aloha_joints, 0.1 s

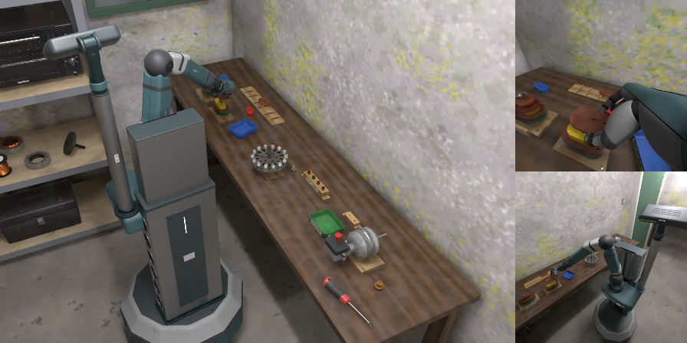R joints 58 8 123 0 50, 380 -446 928, 58 -6 -81, -10 -99 0, 30, tips 15 15 124, 15 75 125, 6 45 63. Torso joints 478. Base. Camera -1373 421 2035, 67 -40 -63, -51 -86 0
[1.013, 0.139, 2.143, -0.004, 0.874, 0.31, 0.015, 0.015, 0.124, 0.015, 0.075, 0.125, 0.006, 0.045, 0.063, 0.478, 0.000, 0.000, 0.000]

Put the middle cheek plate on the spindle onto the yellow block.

[0.984, 0.176, 2.099, 0.010, 0.898, 0.15, 0.016, 0.031, 0.122, 0.017, 0.060, 0.122, 0.006, 0.045, 0.063, 0.478, 0.000, 0.000, 0.000]
